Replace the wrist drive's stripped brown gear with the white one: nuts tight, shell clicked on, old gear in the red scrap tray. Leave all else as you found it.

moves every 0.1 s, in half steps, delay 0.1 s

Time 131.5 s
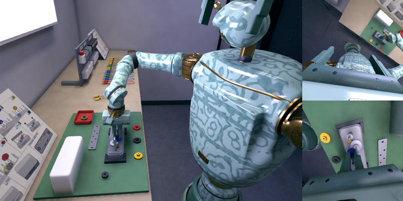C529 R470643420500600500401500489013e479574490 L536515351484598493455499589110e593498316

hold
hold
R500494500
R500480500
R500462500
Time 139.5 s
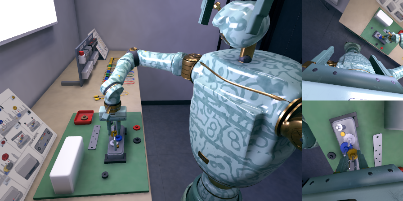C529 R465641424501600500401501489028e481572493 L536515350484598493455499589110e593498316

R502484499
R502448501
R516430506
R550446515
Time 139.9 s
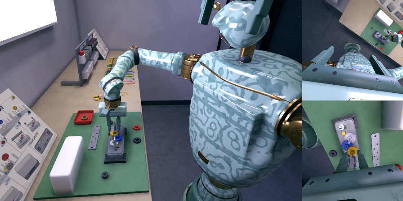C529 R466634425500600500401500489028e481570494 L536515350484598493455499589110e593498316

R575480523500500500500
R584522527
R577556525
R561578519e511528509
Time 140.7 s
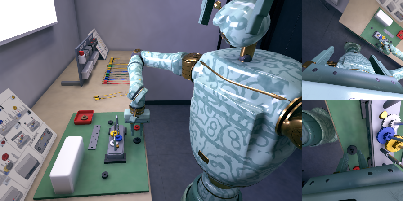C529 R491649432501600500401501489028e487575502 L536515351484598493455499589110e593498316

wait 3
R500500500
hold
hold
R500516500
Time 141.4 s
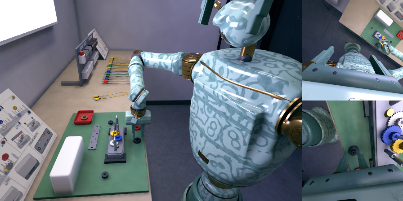C529 R492651432501600500401501489028e487576502 L536515351484598493455499589110e593498316

R501532502
R501528502
R498512501
R500504500
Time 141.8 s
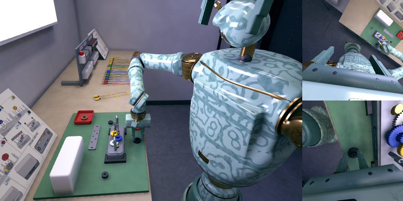C529 R492656433501600500401501489028e487578501 L536515351484598493455499589110e593498316

hold
hold
R502498499500500500480
hold
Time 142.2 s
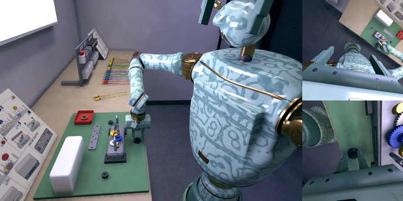C529 R492656433501600500401501489028e487579501 L536515351484598493455499589110e593498316

hold
hold
hold
R500496500
R500488500
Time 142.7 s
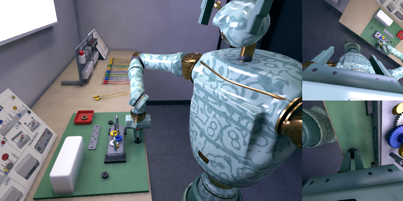C529 R492656433501600500401501489013e487579501 L536515351484598493455499589110e593498316

R496464501
R488440501
R477422498
R468412496
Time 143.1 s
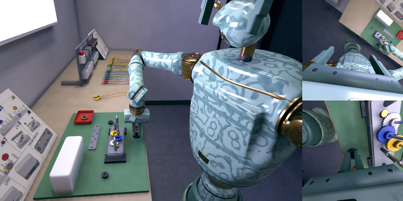C529 R490646432500600500401500489013e488576503 L536515351484598493455499589110e593498316

R460414496
R451420497e497462497
R438444494
R429470492
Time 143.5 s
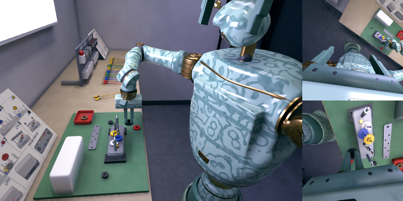C529 R479628431500600500401500489013e488568503 L536515351484598493455499589110e593497316

R447500496
R470516498
R489514499
hold
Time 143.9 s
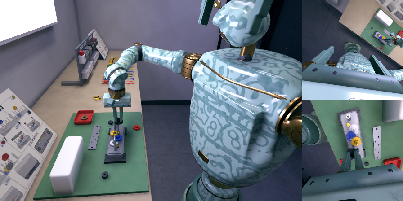C529 R469629430501600500401501489013e486567500 L536515351484598493455499589110e593497316

hold
R500500500
hold
hold
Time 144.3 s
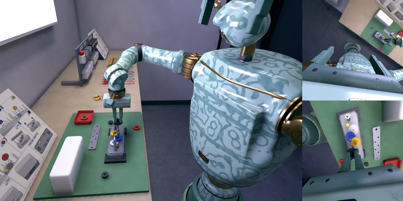C529 R469629430500600500401500489013e486567500 L536515351484598493455499589110e593497316

hold
R500500500
R498502501
R498504501
R500508500
R500510500
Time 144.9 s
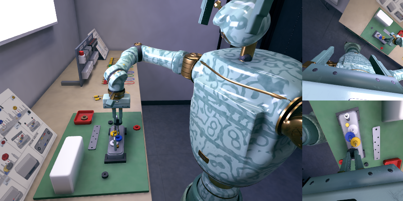C529 R469630430500600500401500489013e485567500 L536515351484598493455499589110e593497316

R500510500
R500512500
R500512500
R500510500
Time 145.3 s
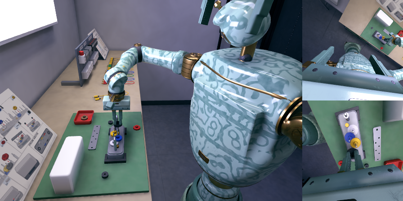C529 R469632430500600500401500489013e485568500 L536515351484598493455499589110e593497316

R500508500
R502510499
R502510499
R500510500
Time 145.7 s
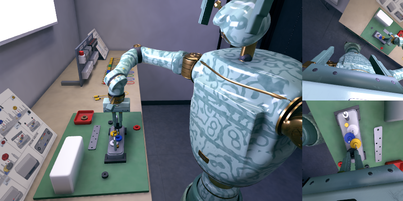C529 R469635430500600500401500489013e485569500 L536515351484598493455499589110e593497316

R500510500
R500510500
R501510502
R501510502
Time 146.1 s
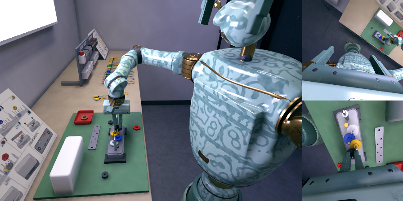C529 R469637430500600500401500489013e485570499 L536515351484598493455499589110e593497316

R500508500
R500504500
hold
hold
R500502500500500500515
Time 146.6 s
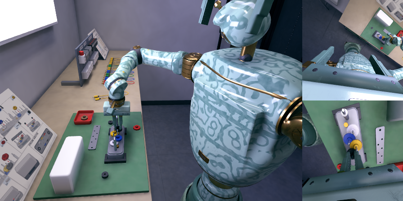C529 R469639430500600500401500489013e485571499 L536515351484598493455499589110e593497316

hold
hold
hold
R502488499
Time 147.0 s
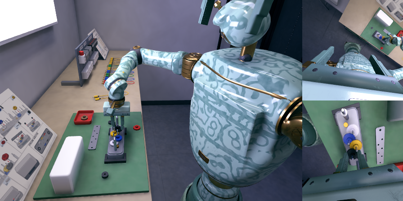C529 R469639430500600500401500489028e485571499 L536515351484598493455499589110e593497316

R502462501
R509446510
R526454534
R542476557
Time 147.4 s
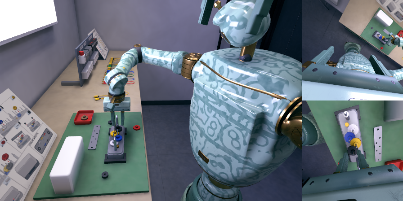C529 R469632431500600500401500489028e486569501 L536515350484598493455499589110e593497316

R550502569
R550526569
R545550560
R538566550
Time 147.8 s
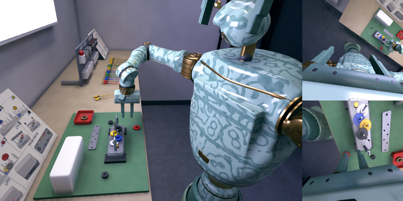C529 R479632445500600499401500489028e498569514 L536515351484598493455499589110e593497316

R532570543
R527566538
R520550530
R515532519
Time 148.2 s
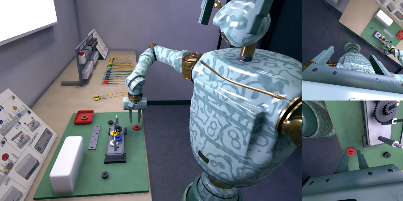C529 R487647455501600499401501489028e507571521 L536515351484598493455499589110e593497316

R508514508
hold
hold
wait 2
R500516500
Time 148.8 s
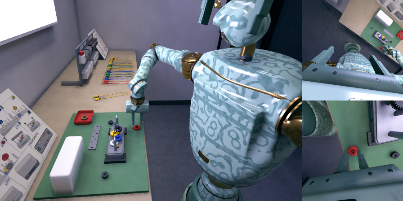C529 R489651457501600499401501489028e509571522 L536515351484598493455499589110e593497316

R502532501
R502526501
R502512499
hold
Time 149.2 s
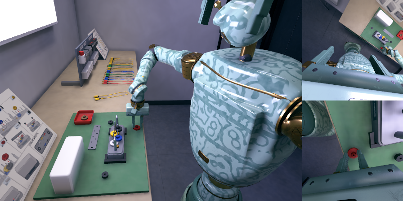C529 R489656457501600499401501489028e508572521 L536515351484598493455499589110e593497316

hold
R500500500500500500480
hold
hold
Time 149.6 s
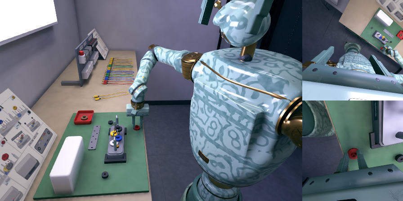C529 R489656457501600499401501489013e508573521 L536515351484598493455499589110e593497316

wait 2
R500496500
R500488500
R497466497
R491442490
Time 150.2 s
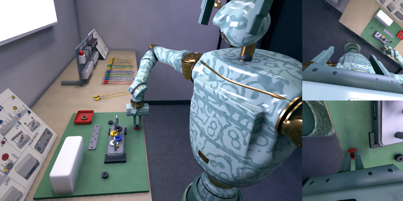C529 R489655457501600499401501489013e508572521 L536515351484598493455499589110e593497316

R480428481
R472420472
R466418468
R461422465
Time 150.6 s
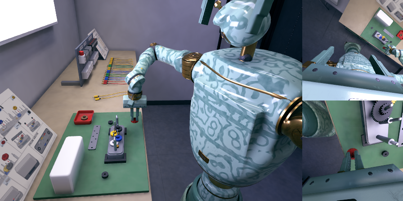C529 R485640453500600499401500489013e507570521 L536515351484598493455499589110e593497316

R453438455e446484461
R444458447e438478446
R437476443e438482440
R442494445e447494444
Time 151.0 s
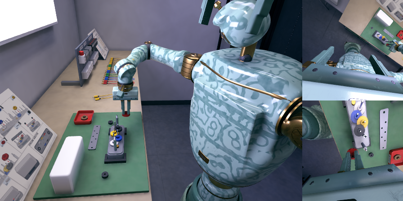C529 R474627444501600500401501489013e496567512 L536515351484598493455499589110e593498316

R458510462
R478520481
R492514494
hold
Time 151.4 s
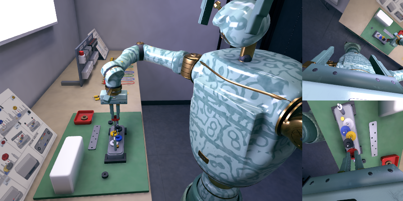C529 R465629435501600500401501489013e488567503 L536515350484598493455499589110e593498316

hold
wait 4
R500500500
R499502498
R499506496
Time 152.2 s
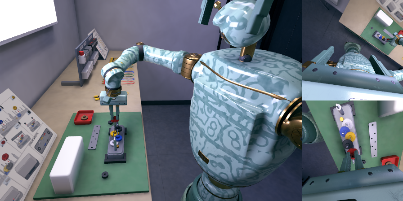C529 R465629435500600500401500489013e488567503 L536515351484598493455499589110e593498316

R499508498
R500510500
R501510502
R500510500
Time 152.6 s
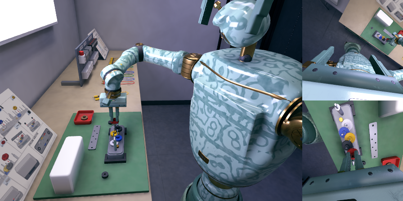C529 R464631435500600500401500489013e487568503 L536515351484598493455499589110e593498316

R500510500
R502510499
R502510499
R502510499
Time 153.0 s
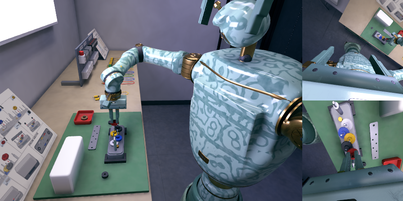C529 R464634435500600500401500489013e487569503 L536515351484598493455499589110e593498316

R500510500
R500510500
R500510500
hold
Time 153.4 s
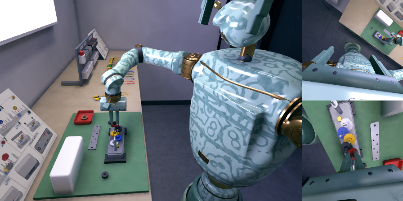C529 R464636435500600500401500489013e487570502 L536515351484598493455499589110e593498316

R502502501
hold
hold
R500500500
hold
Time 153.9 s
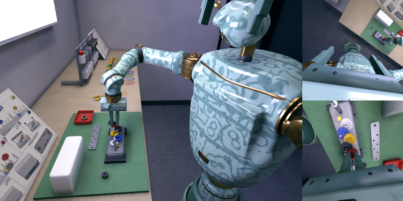C529 R464636435500600500401500489013e487570502 L536515350484598493455499589110e593498316

hold
hold
R500500500500500500515
hold
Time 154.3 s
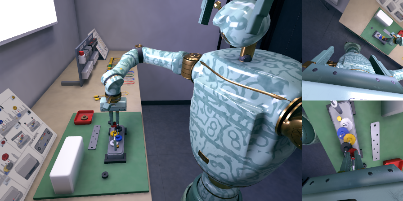C529 R464636435500600500401500489015e487570502 L536515351484598493455499589110e593498316

R502498499
R502484501
R501466502
R476464502
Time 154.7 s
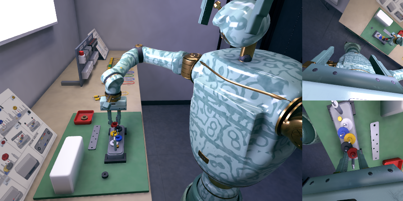C529 R464634435500600500401500489028e487569503 L536515351484598493455499589110e593498316

R439474504
R423510506
R427554505500500500520
R437580505
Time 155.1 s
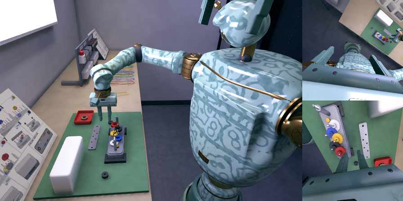C529 R451633436501600500401501489030e485568500 L536515350484598493455499589110e593498316

R447588504
R459578503
R469560502
R482536503
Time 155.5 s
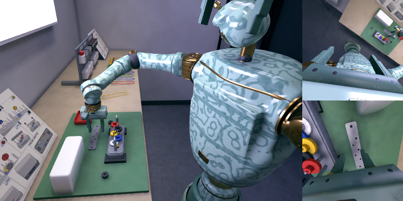C529 R440651437501600500401501489048e481575493 L536515351484598493455499589110e593498316

hold
R502502499
R502500499
hold
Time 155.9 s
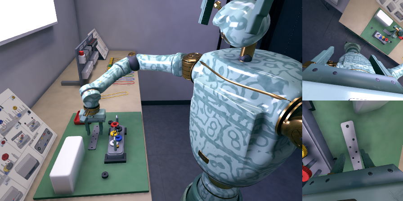C529 R439654437500600500401500489048e481577492 L536515351484598493455499589110e593498316

hold
R500514500
R500528500
R500524500
R501512502
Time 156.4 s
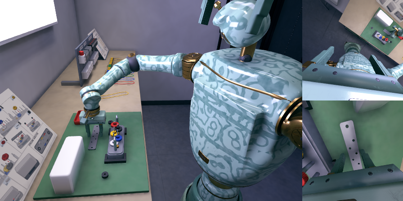C529 R439657437500600500401500489048e481579491 L536515351484598493455499589110e593498316

R501504502
hold
hold
R500500500500500500478
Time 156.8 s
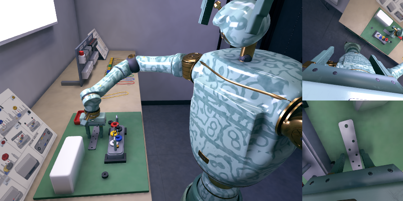C529 R439659437500600500401500489048e481580491 L536515351484598493455499589110e593498316

hold
hold
R502500499
R502490499
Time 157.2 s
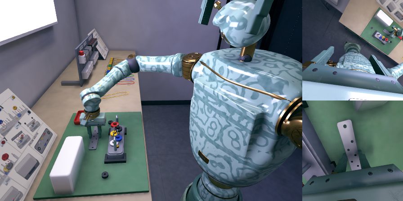C529 R439659437500600500401500489033e481580491 L536515351484598493455499589110e593498316

R502472499e499482504
R500450500500500500490e500472506
R500434500
R502426499
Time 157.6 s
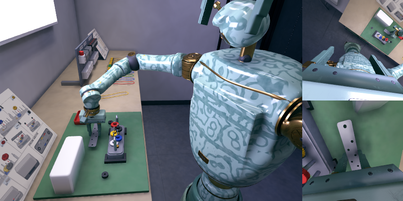C529 R439653437500600500401500489033e481576492 L536515351484598493455499589110e593498316

R502422501
R517424495
R547434481
R575446469
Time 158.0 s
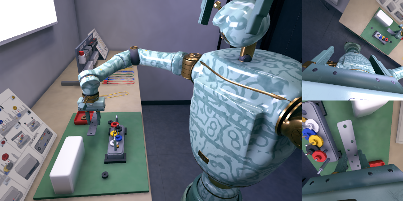C529 R440637437500600500401500489033e482570495 L536515351484598493455499589110e593498316

R590464463
R582482467
R560498476
R536504486
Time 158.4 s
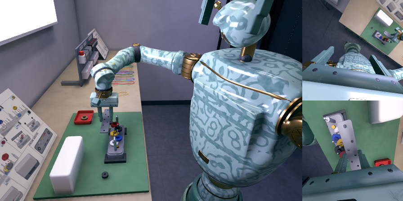C529 R458628430500600500401500489033e483567497 L536515350484598493455499589110e593498316

R515502494
hold
hold
hold
